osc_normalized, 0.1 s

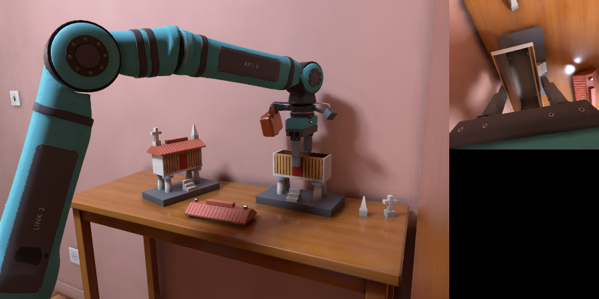R 732 334 125, 0 0 -100, -64 -77 0, 68. Camera 448 -567 349, 7 98 -20, 100 -8 -4

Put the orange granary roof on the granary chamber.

[-0.006, -0.001, 0.084, 0.000, 0.000, 0.000, -0.23]
